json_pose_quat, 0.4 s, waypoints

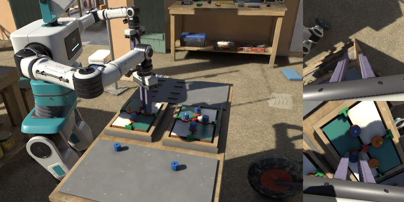R 468 -147 71, 0 0 -100, -57 82 0, 24. L 377 411 126, 0 0 -100, 60 80 0, 29. Camera 556 -1146 659, -6 87 -48, 100 4 -4
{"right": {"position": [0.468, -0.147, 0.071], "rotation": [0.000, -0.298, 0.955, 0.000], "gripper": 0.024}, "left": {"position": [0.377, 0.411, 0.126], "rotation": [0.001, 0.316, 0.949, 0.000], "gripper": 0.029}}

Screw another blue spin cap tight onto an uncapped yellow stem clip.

{"right": {"rotation": [-0.001, -0.111, 0.994, 0.004], "gripper": 0.000}, "left": {"rotation": [0.001, 0.315, 0.949, 0.000]}}
